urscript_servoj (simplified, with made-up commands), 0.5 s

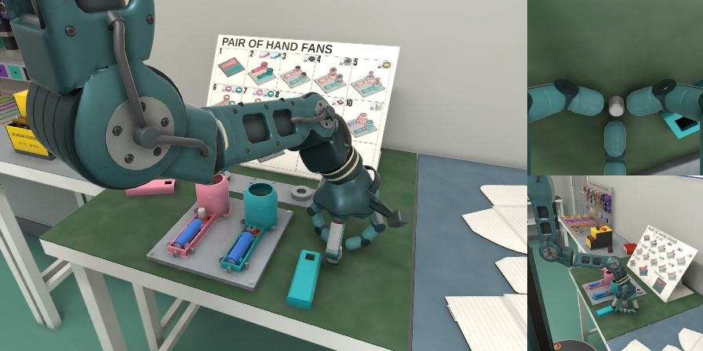R joints -4 -7 87 -32 -52 -125, 379 -24 7, 0 0 -100, -81 59 0, 22, tips 0 -19 137, 17 10 136, -17 10 136. Torso joints 808. Base. Camera -22 -266 422, 59 62 -51, 72 -69 0
servoj([-0.0749, -0.1298, 1.5179, -0.5633, -0.9001, -2.1863])
rq_move(216)
set_thumb([0.000, -0.019, 0.137])
set_index([0.017, 0.010, 0.136])
set_middle([-0.017, 0.010, 0.136])
set_torso([0.808])
set_base([0.000, 0.000, 0.0000])

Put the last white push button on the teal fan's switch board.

servoj([-0.0772, -0.1225, 1.4875, -0.5784, -0.8873, -2.1592])
rq_move(242)
set_thumb([0.000, -0.012, 0.137])
set_index([0.010, 0.006, 0.136])
set_middle([-0.010, 0.006, 0.136])
set_base([0.000, 0.000, -0.0002])
